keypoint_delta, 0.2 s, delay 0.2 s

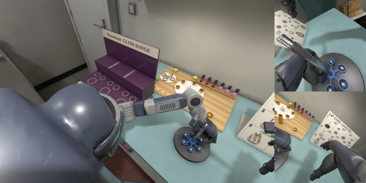R 418 411 111, 0 100 0, 77 0 63, 96, tips 15 -12 123, 21 106 124, 4 106 125, -13 107 122, -28 104 102. L 309 575 228, -8 98 -16, -90 0 44, 5, tips 18 -32 107, 18 -59 108, 6 -44 66, -10 -42 59, -21 -41 53. Base. Head 51 46. Camera 605, 0 72 70, 100 0 0

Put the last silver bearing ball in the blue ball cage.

R500500500500500500500500500 L499509500504500497495500501t500497498i501505498m500500500r500500501l500500500
